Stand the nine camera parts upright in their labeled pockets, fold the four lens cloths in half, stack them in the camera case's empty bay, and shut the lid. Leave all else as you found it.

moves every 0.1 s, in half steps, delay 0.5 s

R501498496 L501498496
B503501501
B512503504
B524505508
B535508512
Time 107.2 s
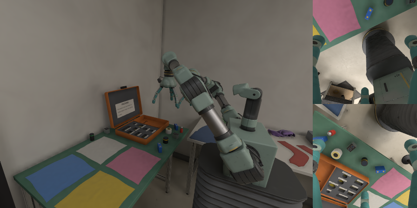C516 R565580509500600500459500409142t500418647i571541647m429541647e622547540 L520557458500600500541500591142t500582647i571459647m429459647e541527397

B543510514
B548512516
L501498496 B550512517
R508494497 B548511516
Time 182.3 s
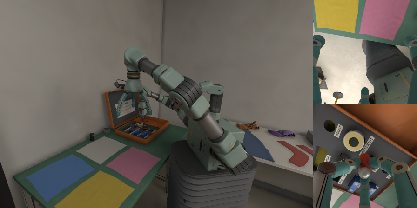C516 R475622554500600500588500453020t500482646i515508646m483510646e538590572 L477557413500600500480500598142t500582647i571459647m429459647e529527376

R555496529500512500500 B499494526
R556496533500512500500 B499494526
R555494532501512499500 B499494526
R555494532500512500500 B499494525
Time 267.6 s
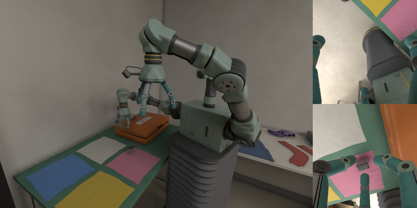C516 R448615486504600499598496517036t500474646i522513646m477513647e476576550 L499539377500600500434500575142t500582647i571459647m429459647e563509371

R509542396500486503500e465504418
R507568416499490501500
R507588449
R505594474
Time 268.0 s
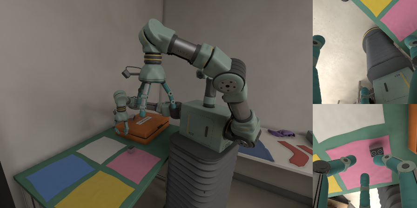C516 R450615465503600499596497527036t500474646i522513646m477513647e461583531 L499539377500600500434500575142t500582647i571459647m429459647e563509371

R504586493
R503574500
R503560500499498501500
R503546500
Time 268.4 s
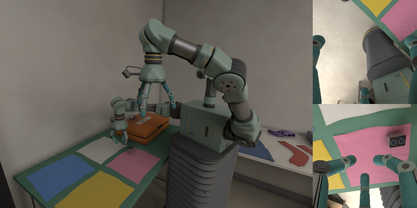C516 R450623448502600500594498535036t500474646i522513646m477513647e454583516 L499539376500600500434500575142t500582647i571459647m429459647e563509371

R503532500
R503520500
hold
hold
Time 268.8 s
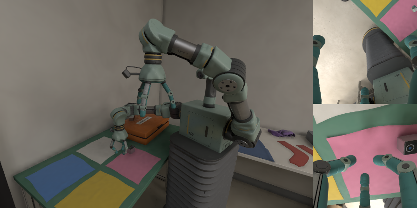C516 R451638446502600499594498535036t500474646i522513646m477513647e455591515 L499539377500600500434500575142t500582647i571459647m429459647e563509371

hold
hold
hold
hold
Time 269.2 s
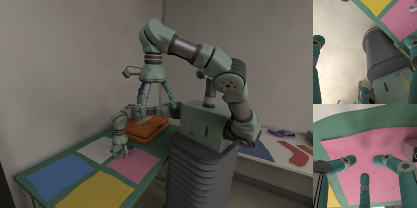C516 R451644446502600499593498536036t500474646i522513646m477513647e455595515 L499539376500600500434500575142t500582647i571459647m429459647e563509371

R501496501
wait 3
R500488503499500501500
R497478506499498504500
R495462509497496506500
R490450510496494507500
R486436515493492510500
R484422518492490512500
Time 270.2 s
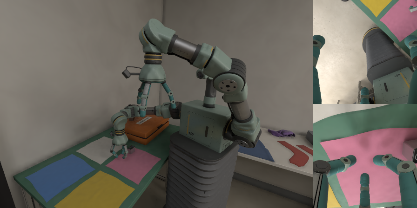C516 R450644446502600499593499536036t500474646i522513646m477513647e456595516 L499539377500600500434500575142t500582647i571459647m429459647e563509371

R481406523491490516500
R477396525489488517500
R478396526489488517500
R478402523491488516500
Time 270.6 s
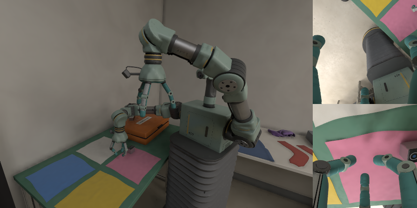C516 R449639447499600497593502538036t500474646i522513646m477513647e456592517 L499539377500600500434500575142t500582647i571459647m429459647e563509371

R482414522492490514500
R484424518493490513500
R486436515493492510500
R489446512495494509500
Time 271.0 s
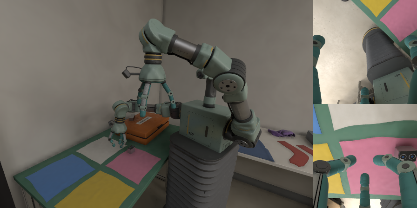C516 R445625450491599492590511543036t500474646i522513646m477513647e457585522 L499539377500600500434500575142t500582647i571459647m429459647e563509371

R495464509
hold
hold
hold
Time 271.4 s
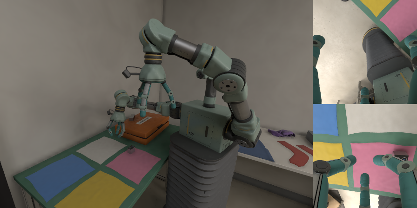C516 R441610454483598486585521547036t500474646i522513646m477513647e459579527 L499539377500600500434500575142t500582647i571459647m429459647e563509371

hold
B499501495
B498505482
B496510464
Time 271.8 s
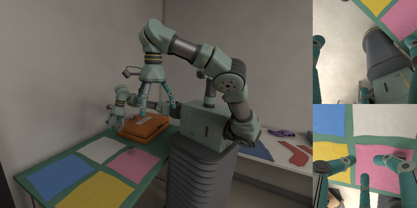C516 R439603456480597483583526549036t500474646i522513646m477513647e460577528 L499539377500600500434500575142t500582647i571459647m429459647e563509371

B495515448
B494517439
B494518439
B494515447
B495511462
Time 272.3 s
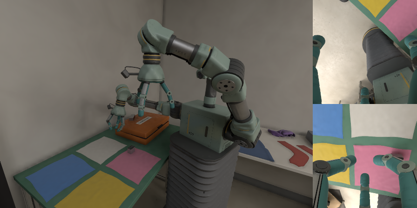C516 R440604460480597484585525546036t500474646i522513646m477513647e462577530 L497540379500600500436500577142t500582647i571459647m429459647e562509371

B498505480
B498502490
B496503485
B491507471
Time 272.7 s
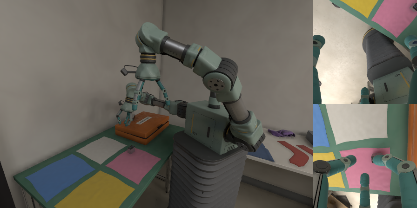C516 R451603480477597487591526531036t500474646i522513646m477513647e482576545 L493539391500600500450500587142t500582647i571459647m429459647e556509372

B488512457
B484515446
B481518436
B479519428
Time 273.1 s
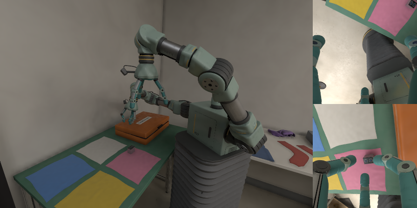C516 R455604487477597489593525526036t500474646i522513646m477513647e493577551 L491540395500600500456500590142t500582647i571459647m429459647e552509373

B478521423
B478521421
B478522422
B479521424
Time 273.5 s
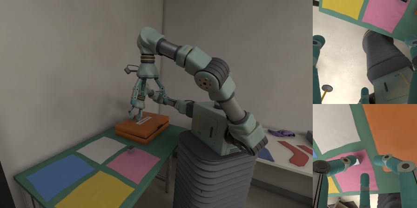C516 R469603503475597492596526513036t500474646i522513646m477513647e511576560 L493539407500600500468500595142t500582647i571459647m429459647e551509376

B480519429
B482516437
L501500499 B485514448
B488511459
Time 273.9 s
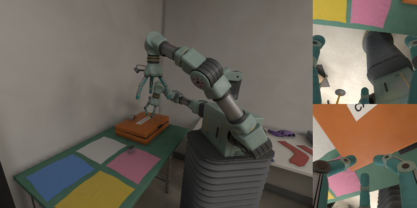C516 R492604522474597497597526495036t500474646i522513646m477513647e549577571 L498539424500600500487500599142t500582647i571459647m429459647e548509383

B492507472
B496503486
hold
hold
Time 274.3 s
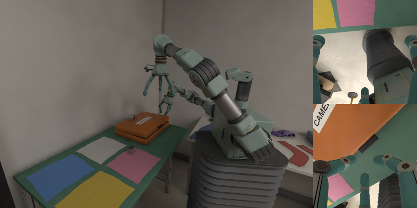C516 R522603537474597502593526475036t500474646i522513646m477513647e587577574 L507539439500600500507500600142t500582647i571459647m429459647e547509390

hold
hold
hold
hold
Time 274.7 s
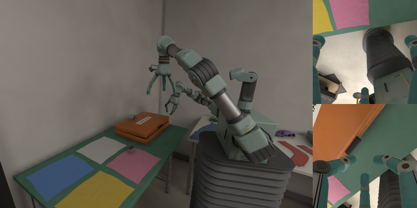C516 R535603542474597505591526467036t500474646i522513646m477513647e603577572 L511539446500600500516500599142t500582647i571459647m429459647e547509393

hold
hold
Rt500503500i504502500m495503500
Rt500505501i507504501m493504501
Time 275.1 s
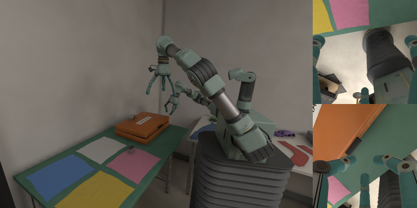C516 R534604542475597505591526467036t500474646i522513646m477513647e603577573 L511539446500600500516500599142t500582647i571459647m429459647e547509392

Rt500505501i508505502m492505502 L504498496
Rt500505501i508505502m492505502
R503496497t500505501i508505502m492505502
Rt500505500i509505501m491505501
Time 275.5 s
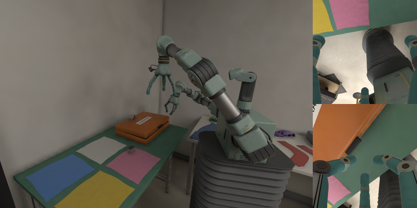C516 R534603542474597505591526467036t500474646i522513646m477513647e603577573 L511539446500600500516500599142t500582647i571459647m429459647e547509392

Rt500507500i509505501m491505501
Rt500508498i509505500m491505500
Rt500509498i509505500m491505500
Rt500508498i509505500m491505500
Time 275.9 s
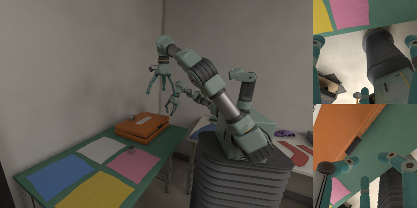C516 R534603542474597505591526467046t500480647i531518648m468519649e603577573 L511539446500600500516500599142t500582647i571459647m429459647e547509392

Rt500505498i509505499m491505499
Ri509505499m491505499
Ri509505499m491505499
Ri509505498m491505498
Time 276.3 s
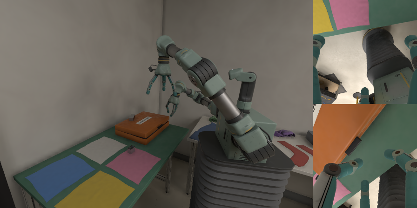C516 R534603542474597505591526467055t500488647i541524649m459524650e603577573 L511539446500600500516500599142t500582647i571459647m429459647e547509392

R497498500500500503500i508505498m491505498
R487498502502498504500i507504498m493504498
R475500507503498508500
R464500510502496513500
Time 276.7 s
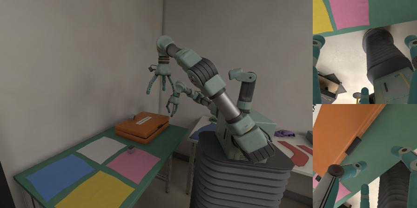C516 R534603542474597505591526467069t500496644i553530649m447531649e603577573 L511539446500600500516500599142t500582647i571459647m429459647e547509392

R452502513503494517500i502501500
R441504516505494521500
R429506521507492525500
R419506525507492528500
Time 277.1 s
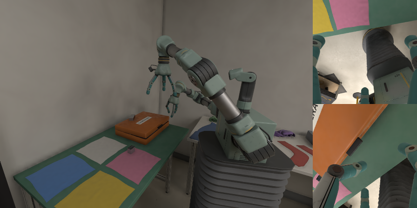C516 R533603543473596505591527467083t500496644i562536647m437536647e603577573 L511539446500600500516500599142t500582647i571459647m429459647e547509392

R408508529507490531500
R396508532508490535500
R388510535508488538500
R385510535508488541500
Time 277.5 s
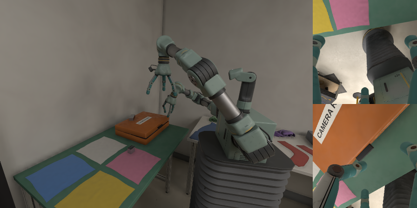C516 R524604545464593506589536471086t500496644i564537646m436537647e602578572 L511539446500600500516500599142t500582647i571459647m429459647e547509392

R384510537508488541500
R384510537508488541500
R384510537508488541500
R384512537508488541500
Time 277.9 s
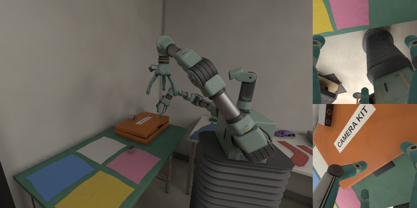C516 R507606551448585507582553478086t500496644i565537646m436537647e599583571 L511539446500600500516500599142t500582647i571459647m429459647e547509392

R388512535508490541500
R396510532508490538500
R408508529508492532500
R420506524507492528500
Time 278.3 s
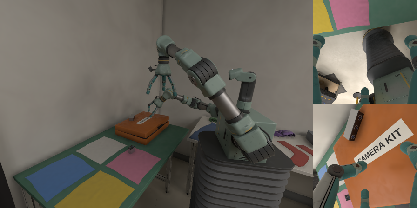C516 R487608558429571506569571486086t500496644i565537646m436537647e594589569 L511539446500600500516500599142t500582647i571459647m429459647e547509392

R433504519505494524500
R445502517505494521500
R458502513503496517500
R471500508503498511500
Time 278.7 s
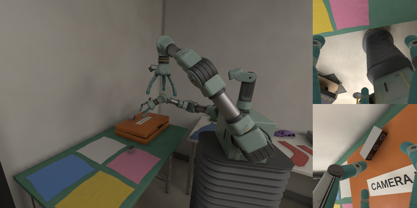C516 R468610564415553503553585494086t500496644i565537646m436537647e586598565 L511539446500600500516500599142t500582647i571459647m429459647e548509392

R482500502502500507500
R493496499502500504500
R500496497
R503496497
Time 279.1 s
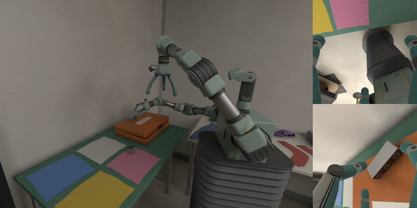C516 R456611568409542501541591499086t500496644i565537646m436537647e579602560 L511539446500600500516500599142t500582647i571459647m429459647e548509392

hold
hold
R501498496
R500502497
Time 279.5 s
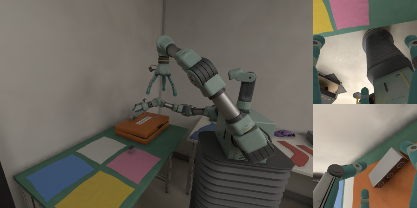C516 R452611569407538501538593500086t500496644i565537646m436537647e575604558 L511539446500600500516500599142t500582647i571459647m429459647e548509392

R498508496
R497514497
R494518497
R494522497
R494522497
R494522497
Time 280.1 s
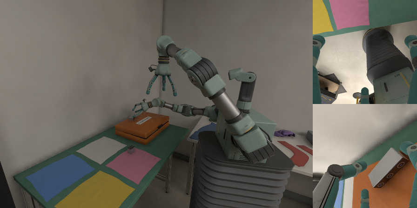C516 R452612569407537501537593500086t500496644i565537646m436537647e575604558 L511539446500600500516500599142t500582647i571459647m429459647e548509392

R494520497
R496516496
R497510497
R500504497
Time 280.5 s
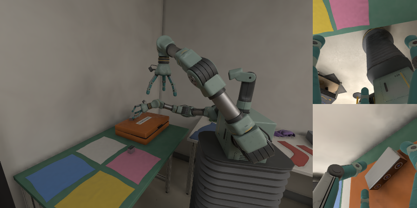C516 R451616569407538501538593500086t500496644i565537646m436537647e574606557 L511539446500600500516500599142t500582647i571459647m429459647e548509392

hold
hold
R501498496
hold
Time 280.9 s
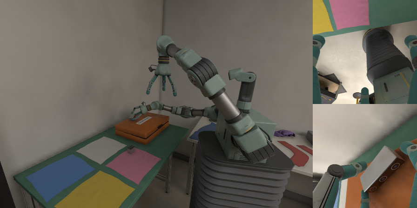C516 R449620569407538501538593500086t500496644i565537646m436537647e573607555 L511539446500600500516500599142t500582647i571459647m429459647e548509392

hold
hold
Ri491495502m509495502
hold
Ri491495502m509495502
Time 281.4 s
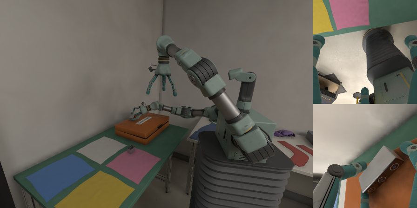C516 R449620569407537501537593500086t500496644i565537646m436537647e573608555 L511539446500600500516500599142t500582647i571459647m429459647e548509392

Ri491495501m509495501
Ri491495501m509495501
hold
Ri492498501m508497501
Rm508498501
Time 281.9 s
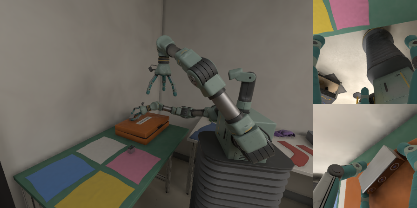C516 R449621569407538501538593500077t500496644i559534648m442534648e572608555 L511539446500600500516500599142t500582647i571459647m429459647e548509392

hold
hold
hold
hold
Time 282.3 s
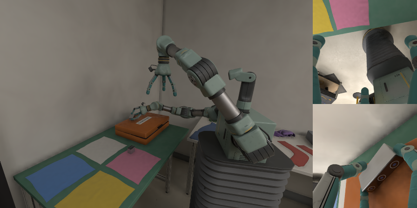C516 R449621569407538501538593500072t500496644i556531648m444531649e572608555 L511539446500600500516500599142t500582647i571459647m429459647e548509392

R506494497
hold
R504494496
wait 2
R504492496
R504490496
R503486497
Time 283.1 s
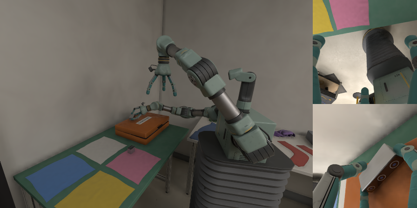C516 R449621569407538501538593500072t500496644i556531648m444531649e573608555 L511539446500600500516500599142t500582647i571459647m429459647e548509392

R503486497
R503484497
R504482496
R503478497
R503478497
R503478497
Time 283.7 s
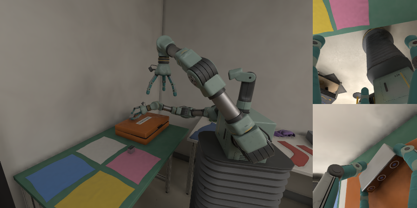C516 R449620569407538501538593500072t500496644i556531648m444531649e573608555 L511539446500600500516500599142t500582647i571459647m429459647e548509392

R504480496
R506482497500500494500
R508488497500500489500
R508490497499500480500
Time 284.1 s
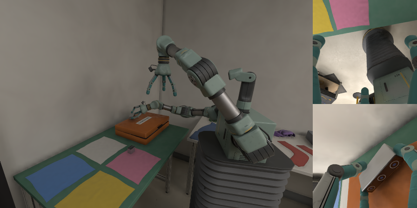C516 R449617569407537501537593500072t500496644i556531648m444531649e573607555 L511539446500600500516500599142t500582647i571459647m429459647e548509392

R508492497500500473500
R506492497500500467500
R504492496500500462500
R503492494500500459500
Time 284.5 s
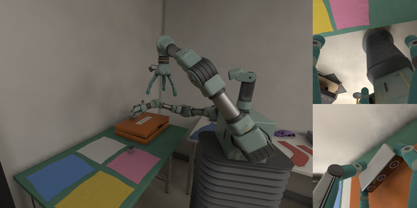C516 R449615569408539501539592500072t500496644i556531648m444531649e572605556 L511539446500600500516500599142t500582647i571459647m429459647e548509392

R503492494500500459500
R504494496500500459500
R504496496500500459500
R504494496500500462500
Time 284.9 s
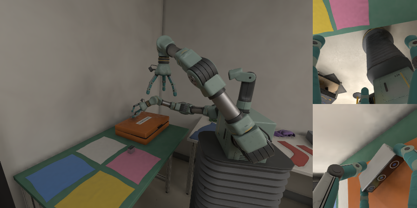C516 R450615569415553501553585499072t500496644i556531648m444531649e569599555 L511539446500600500516500599142t500582647i571459647m429459647e548509392

R504494496500500470500
R508494491501500479500e423426392
R512496490e449448420
R514498491e474474454
